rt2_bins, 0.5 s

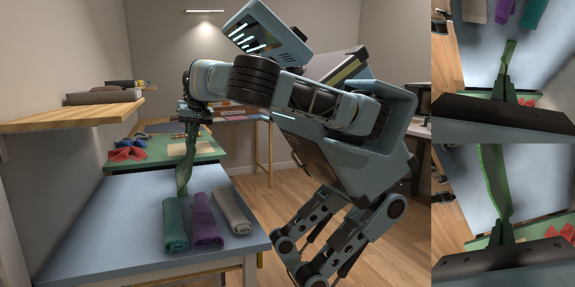R 491 -222 957, 18 6 -98, 98 -1 18, 4. L 493 -56 956, 17 -25 -95, 98 -1 18, 3. Base. Camera 571 801 1162, -18 -95 -25, -98 20 -5

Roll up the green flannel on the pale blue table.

0 102 128 111 128 137 128 242 102 128 110 128 137 128 255 128 128 128
